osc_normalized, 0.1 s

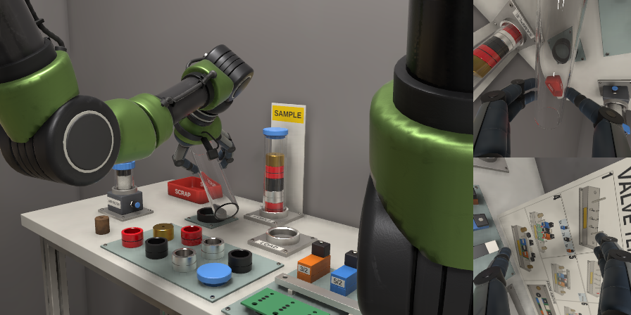R 618 -92 173, 72 10 -69, 69 -28 67, 126, tips 0 -75 146, 12 74 147, -12 74 147. L 659 359 128, 60 29 -75, -69 65 -30, 42, tips 0 29 144, 12 -30 146, -12 -31 146. Camera -72 -238 335, 80 57 -20, 58 -81 0

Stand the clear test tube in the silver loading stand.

[0.000, 0.000, 0.000, 0.000, 0.000, 0.000, -1.00, 0.000, 0.000, 0.000, 0.000, 0.000, 0.000, 0.000, 0.000, 0.000, -0.002, -0.075, 0.035, 0.077, -0.069, -0.032, 0.56, 0.000, 0.000, 0.000, 0.000, 0.000, 0.000, 0.000, 0.000, 0.000]
